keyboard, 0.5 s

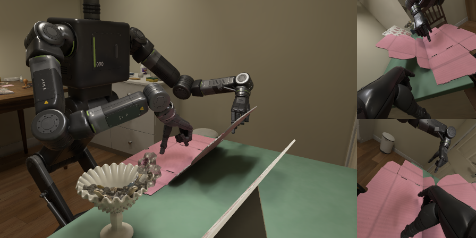R 2 375 901, 0 100 0, 71 0 70, 69, tips 21 -10 124, 15 104 124, 6 44 77, -10 40 67, -23 39 62. L 250 372 1113, -4 99 -14, 28 14 95, 72, tips 16 12 123, 15 -106 124, 6 -43 75, -10 -40 66, -21 -39 60. Base. Camera 1209, 1 29 96, 100 -3 0

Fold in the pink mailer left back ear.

R> a6 f31 s7 q8 thumb -4 0 0 L> a22 f20 s34 i2
